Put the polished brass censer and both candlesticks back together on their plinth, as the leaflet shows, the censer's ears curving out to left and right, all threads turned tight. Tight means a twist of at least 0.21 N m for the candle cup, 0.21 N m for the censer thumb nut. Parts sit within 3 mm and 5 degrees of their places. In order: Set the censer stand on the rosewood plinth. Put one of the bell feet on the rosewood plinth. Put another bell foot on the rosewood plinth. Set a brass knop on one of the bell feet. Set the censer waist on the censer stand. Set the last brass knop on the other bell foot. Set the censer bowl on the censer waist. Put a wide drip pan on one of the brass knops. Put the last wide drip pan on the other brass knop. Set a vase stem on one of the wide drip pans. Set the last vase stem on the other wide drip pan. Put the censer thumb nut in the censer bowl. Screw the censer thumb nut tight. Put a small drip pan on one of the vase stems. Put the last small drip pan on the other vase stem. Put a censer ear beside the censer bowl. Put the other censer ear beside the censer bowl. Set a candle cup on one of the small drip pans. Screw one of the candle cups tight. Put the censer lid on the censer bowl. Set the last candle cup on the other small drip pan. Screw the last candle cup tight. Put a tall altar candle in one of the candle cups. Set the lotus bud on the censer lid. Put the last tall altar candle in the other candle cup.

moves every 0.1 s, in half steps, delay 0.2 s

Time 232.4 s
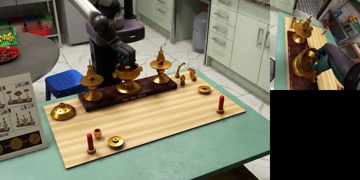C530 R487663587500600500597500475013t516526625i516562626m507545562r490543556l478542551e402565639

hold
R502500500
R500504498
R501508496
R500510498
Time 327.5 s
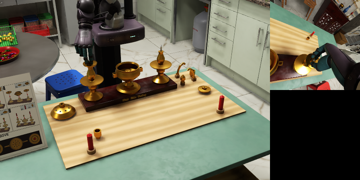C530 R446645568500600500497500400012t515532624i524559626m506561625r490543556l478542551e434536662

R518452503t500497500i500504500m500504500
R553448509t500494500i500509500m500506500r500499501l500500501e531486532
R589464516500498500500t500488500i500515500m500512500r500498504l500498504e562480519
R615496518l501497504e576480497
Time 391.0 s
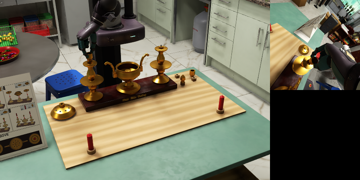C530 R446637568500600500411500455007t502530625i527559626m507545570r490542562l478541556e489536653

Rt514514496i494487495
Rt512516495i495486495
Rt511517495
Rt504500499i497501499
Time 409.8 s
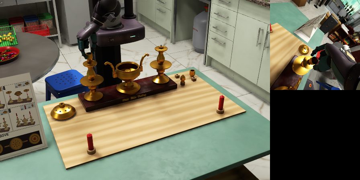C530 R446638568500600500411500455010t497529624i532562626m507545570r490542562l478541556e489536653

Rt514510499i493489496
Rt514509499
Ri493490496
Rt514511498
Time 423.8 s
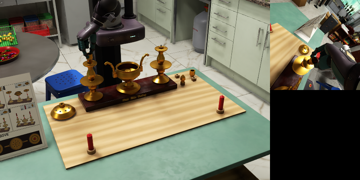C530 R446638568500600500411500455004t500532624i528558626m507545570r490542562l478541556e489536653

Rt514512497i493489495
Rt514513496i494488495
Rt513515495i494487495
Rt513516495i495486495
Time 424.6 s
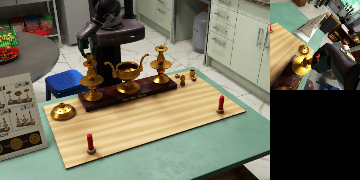C530 R446638568500600500411500455014t512526624i516564626m507545570r490542562l478541556e489536653

Rt496498500i505503500
Rt489501500i511499500
Rt484506500i514494500
Rt486509500i513492500
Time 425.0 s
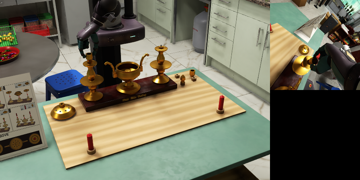C530 R446638568500600500411500455020t512522624i518569626m507545570r490542562l478541556e489536653

Rt494510500i505491499
Rt505513500i497488498
Rt512515499i492485496
Rt515510500i493488497
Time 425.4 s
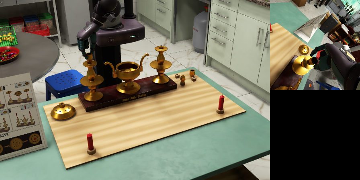C530 R446638568500600500411500455007t497531624i532560626m507545570r490542562l478541556e489536653

Rt514509499
Ri493490496
Rt514511498i493490495
Rt514512497i492489495
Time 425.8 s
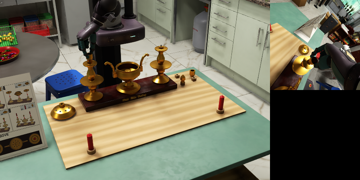C530 R446638568500600500411500455006t501531625i529558626m507545570r490542562l478541556e489536653

Rt514513496i493489495
R500500502t514514495i494488495
Rt513516495i495487495
Rt512517495
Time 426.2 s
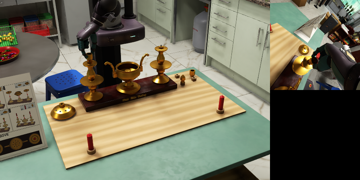C530 R446638568500600500411500455012t506527625i521563626m507545570r490542562l478541556e489536653

Rt505500500i497501500
Rt503498500i499503500
Rt502496500i499505500
Rt499497499i502503499
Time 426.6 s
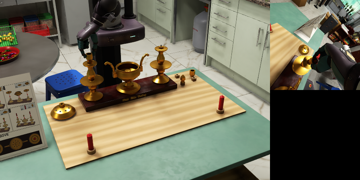C530 R446638568500600500411500455015t512525624i516566626m507545570r490542562l478541556e489536653

Rt492500499i508500499
Rt486504500i514496500
Rt484508500i514493500
Rt491509500i509492500
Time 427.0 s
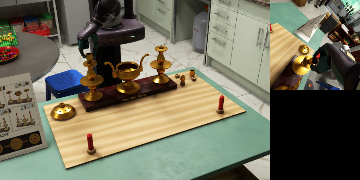C530 R446638568500600500411500455019t509523624i520568625m507545570r490542562l478541556e489536653

Rt501511500i500489499
Rt509514499i493486497
Rt512515498i491485495
Rt513510499i493489496
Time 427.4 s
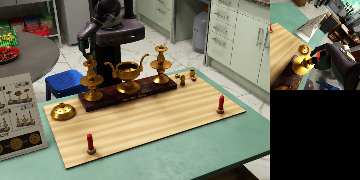C530 R446638568500600500411500455005t498532624i531558626m507545570r490542562l478541556e489536653

Rt514509499i494489496
Rt514509498i494489495
R498500502t514510497i493489495
Rt515511497i493489495
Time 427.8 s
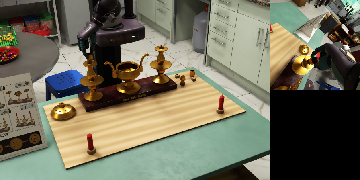C530 R446638568500600500411500455005t500532624i528559626m507545570r490542562l478541556e489536653

Rt516512496i493488495
Rt516514496
Rt515515496i495487495
hold
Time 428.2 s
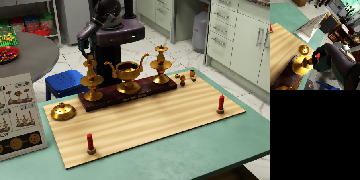C530 R446638568500600500411500455011t505528624i521563626m507545570r490542562l478541556e489536653

Rt507498500i496503500
Rt506495500i499505500
Rt503496500
Rt496498500i506502500
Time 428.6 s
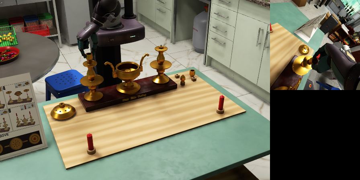C530 R446638568500600500411500455015t511525624i515566626m507545570r490542562l478541556e489536653

Rt488503500i512498500
Rt485507500i515494500
Rt488509500i511492500
Rt496510500i503490499
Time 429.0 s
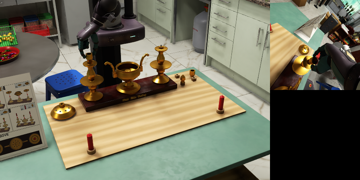C530 R446638568500600500411500455018t506524624i524568626m507545570r490542562l478541556e489536653

Rt506513499i496487497
Rt512515498i492485495
Rt514510499i493489496
hold
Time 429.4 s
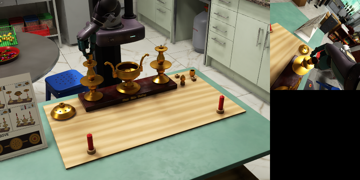C530 R446638568500600500411500455004t499533624i530558625m507545570r490542562l478541556e489536653

Rt514509499i494489496
Rt514510498i493489496
Rt515511497i493489495
Rt516511497i493489495
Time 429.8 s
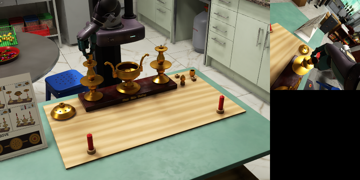C530 R446638568500600500411500455005t500532624i528559626m507545570r490542562l478541556e489536653

Rt517512497i494488495
Rt517513496i494488495
hold
Rt512514497i498487496
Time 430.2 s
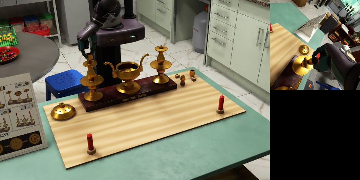C530 R446638568500600500411500455009t502529623i522562626m507545570r490542562l478541556e489536653

Rt509507499i499494498
Rt508497500i498503499
Rt508495501i498505500
Rt506496500i499504500
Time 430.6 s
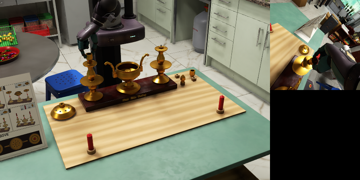C530 R446638568500600500411500455013t507527624i517565626m507545570r490542562l478541556e489536653

hold
hold
hold
Rm500500501
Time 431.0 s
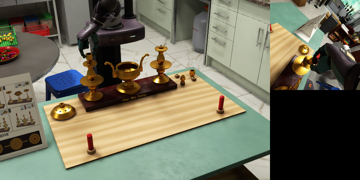C530 R446638568500600500411500455020t514522624i515569626m507545570r490542562l478541556e489536653

Rt501501501i500501500m499499504r500498503l500499502
Rl501498503
R498498502m499499504r500498504
R498486502500496500500m500500501r500500502l501499502
R498474502500490500500m500500501
R500474502500478500500l500500501
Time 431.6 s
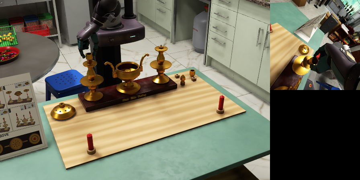C530 R446638568500600500411500455019t515523625i515571626m506544574r490540565l479539558e488536653

R499484504500466500500
R500492502500458500500
R498496502498454500500
R498496502498454500500
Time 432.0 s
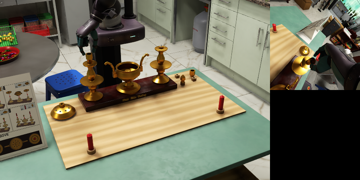C530 R446634568500600501418500442019t515523625i515571626m506544574r490540566l479539559e482533658

R498496502498454498500
R500494502500454500500
R498494502500454500500
R500496502500454500500
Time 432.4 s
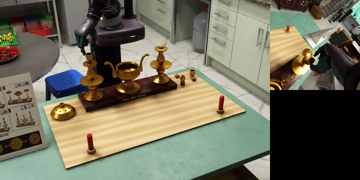C530 R446634568500600500438500422019t515523625i515571626m506544574r490540566l479539559e474531663

R498496502500454498500
R498496502500454500500
R498496502498454500500
R500496502498454500500
